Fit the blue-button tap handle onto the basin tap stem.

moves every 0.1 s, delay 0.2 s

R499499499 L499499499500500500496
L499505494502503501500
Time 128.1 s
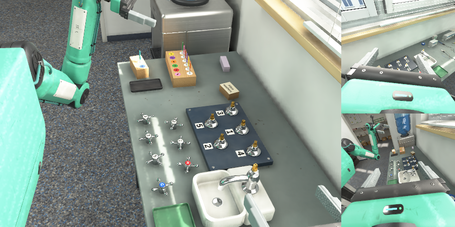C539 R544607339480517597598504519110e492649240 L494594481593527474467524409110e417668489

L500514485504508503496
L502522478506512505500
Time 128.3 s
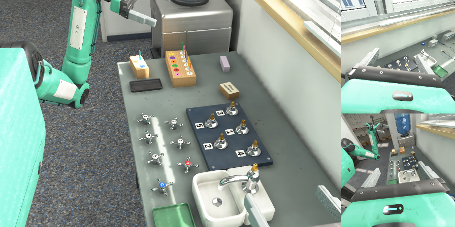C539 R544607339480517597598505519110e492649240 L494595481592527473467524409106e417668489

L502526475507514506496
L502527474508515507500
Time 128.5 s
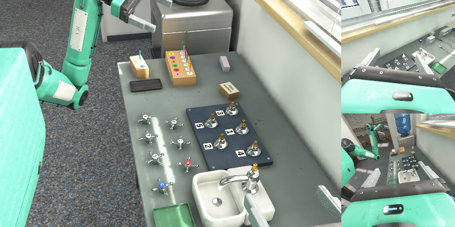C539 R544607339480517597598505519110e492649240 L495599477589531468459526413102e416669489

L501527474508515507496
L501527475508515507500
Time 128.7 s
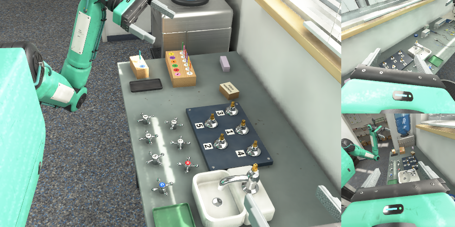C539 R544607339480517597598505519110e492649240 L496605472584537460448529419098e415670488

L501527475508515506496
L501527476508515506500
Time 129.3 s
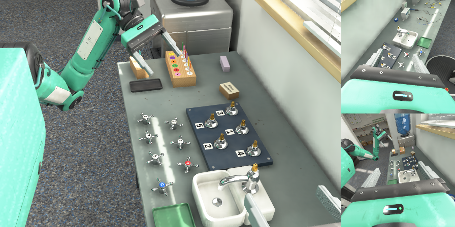C539 R544607339480517597598505519110e492649240 L497624456560557444421531447086e412670488

L500527477508514507496
L499527477508514507500
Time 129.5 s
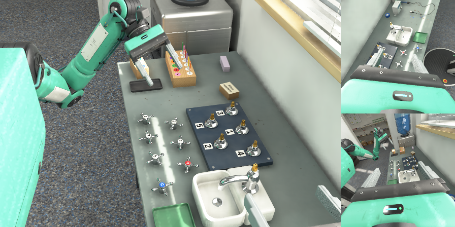C539 R544607339480517597598505519110e492649240 L497630450550563441414530459082e412668490

L500526478507515506496
L500526478507515506500
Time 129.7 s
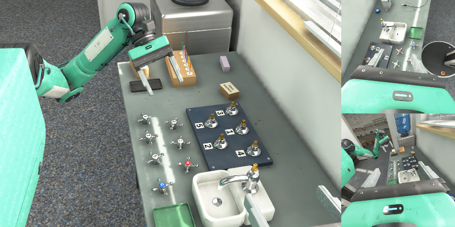C539 R544607339480517597598505519110e492649240 L497637445540570440408527471078e411665493

L500527478508514506496e511478515
L500527478508514506500e514475517
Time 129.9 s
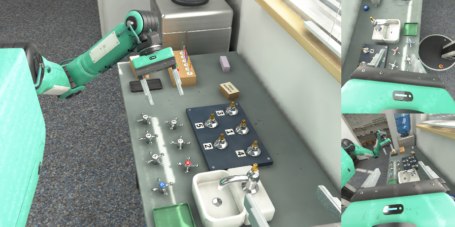C539 R544607339480517597598505519110e492649240 L497643441529575440404524483074e413663495

L499526479507515507496
L499526480507515507500
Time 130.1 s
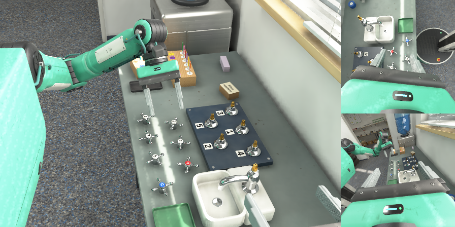C539 R544607339480517597598505519110e492649240 L498649436519580443402520495070e415658498

L500526479508514506496
L499527479508514506500e529495498
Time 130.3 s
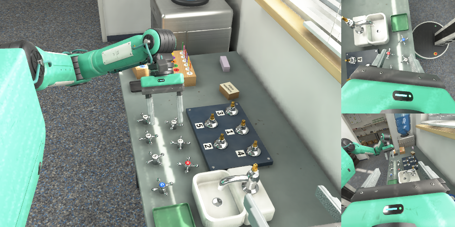C539 R544607339480517597598504519110e492649240 L497655431508583445401514508066e420655500

L498527480507515506496e529488501
L498527481506512505500e524496497
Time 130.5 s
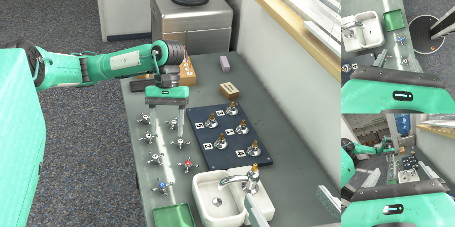C539 R544607339480517597598505519110e492649240 L497662427498587450402509519062e426655499

L499528481504507503496
L498526483502504501500
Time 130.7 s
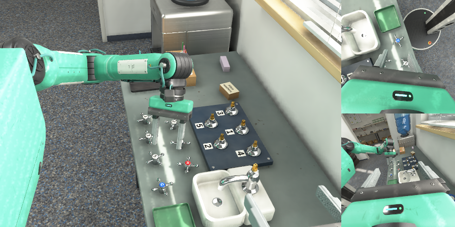C539 R544607339480517597598505519110e492649240 L497668422488589456405503531058e433652499

L497521487
L498512492
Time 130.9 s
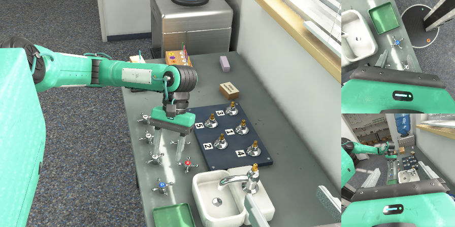C539 R544607339480517597598505519110e492649240 L497675418485590459406500535054e436654497

L499504497
hold
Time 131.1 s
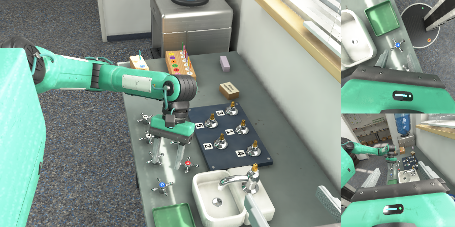C539 R544607339480517597598505519110e492649240 L496679416484590459407500536054e437657495

hold
hold
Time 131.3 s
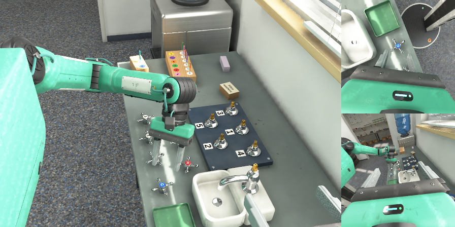C539 R544607339480517597598505519110e492649240 L497679416485590459406500535054e437657495

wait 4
L498499500
hold
hold
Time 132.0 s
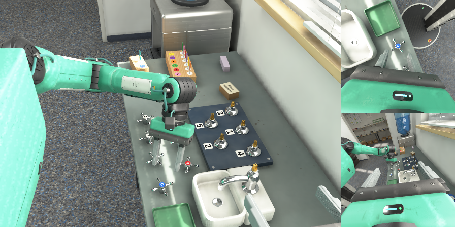C539 R544607339480517597598505519110e492649240 L497679416485590459406500535054e437657495

L499500499
L498506495
L497512491
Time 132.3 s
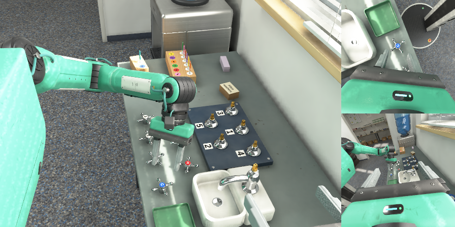C539 R544607339480517597598505519110e492649240 L496679416485590459406500535054e436657495

L496518489
L495521487
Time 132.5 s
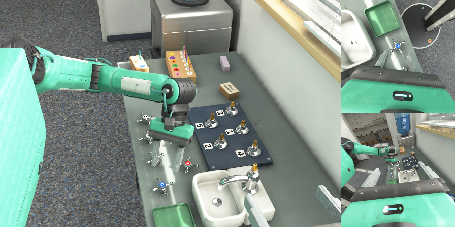C539 R544607339480517597598505519110e492649240 L496680415485590459406500535054e436658494

L496520488
L496518491
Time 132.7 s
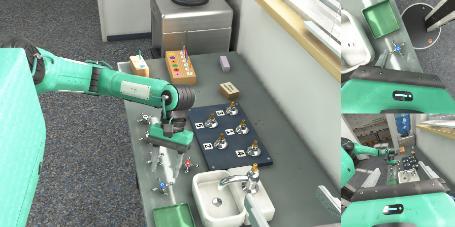C539 R544607339480517597598505519110e492649240 L495685412485590459406500535054e436660493

L497514493
L497509495
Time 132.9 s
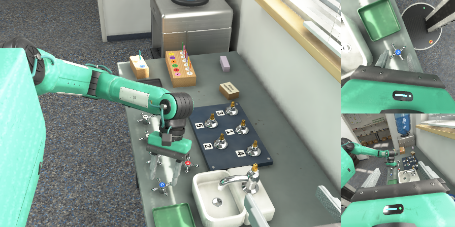C539 R544607339480517597598505519110e492649240 L495689410484590459406500535054e435662491

L498504498
hold
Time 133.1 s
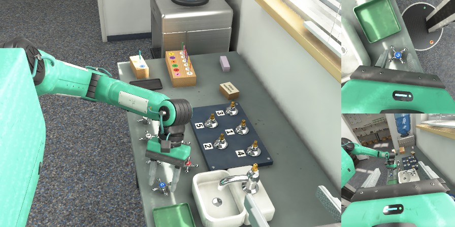C539 R544607339480517597598505519110e492649240 L494693408485590459406500535054e434663490

hold
L499499500500500500460
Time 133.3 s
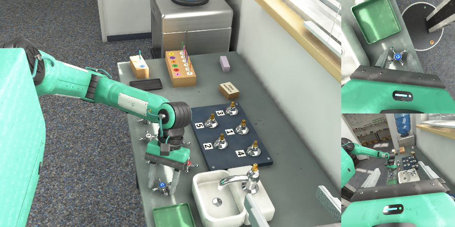C539 R544607339480517597598505519110e492649240 L494694408485590459406500535054e434664490

L499499500500500500460
L499499500500500500460
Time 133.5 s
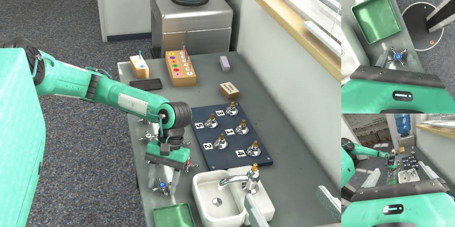C539 R544607339480517597598505519110e492649240 L494694408485590459406500535054e434664490

L499500500500500500490
L499500499500500500490
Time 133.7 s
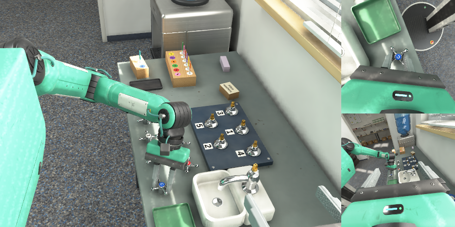C539 R544607339480517597598505519110e492649240 L494694408485590459406500535030e434664490

L499500499500500500490
hold
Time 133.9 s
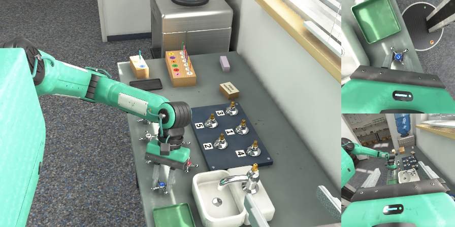C539 R544607339480517597598505519110e492649240 L494694408485590459406500535030e434664490

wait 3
L501489500
L503476500e511499498
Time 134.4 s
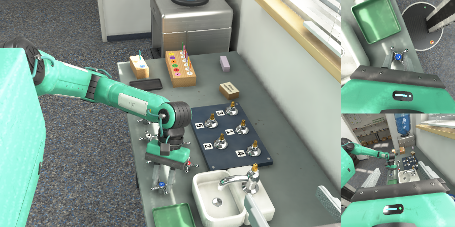C539 R544607339480517597598505519110e492649240 L494694408484590459406500535030e434664490

L509466500501500500500
L515461499502499499500
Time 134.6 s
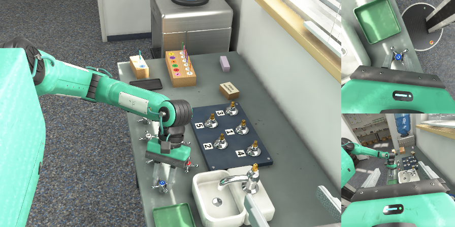C539 R544607339480517597598505519110e492649240 L494691408484590459406500535030e435663490

L521457500504498499500e538476502
L524456500505498499500e543463508
